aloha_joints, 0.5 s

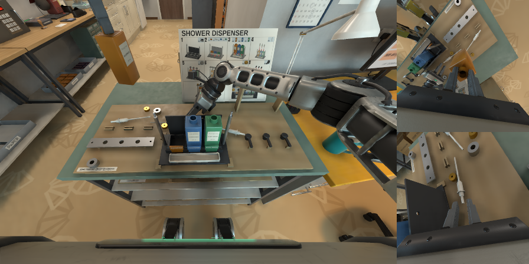R joints 76 19 -88 70 113 -62 -37, 491 39 53, -15 61 -78, 96 -11 -27, 20. L joints 122 33 -98 69 112 -108 -17, 499 216 346, 1 0 -100, 82 58 1, 23. Torso joints 389. Base. Head 0 52. Camera 115 0 435, 62 0 -79, 0 -100 0
[2.126, 0.577, -1.707, 1.211, 1.946, -1.888, -0.291, 0.21, 1.332, 0.330, -1.541, 1.227, 1.967, -1.075, -0.646, 0.18, 0.389, 0.000, 0.000, 0.000, 0.001, 0.908]

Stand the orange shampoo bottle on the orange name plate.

[2.392, 0.312, -1.823, 0.999, 2.232, -1.996, -1.060, 0.11, 1.335, 0.331, -1.540, 1.228, 1.967, -1.077, -0.644, 0.18, 0.387, 0.000, 0.000, 0.000, 0.004, 0.907]
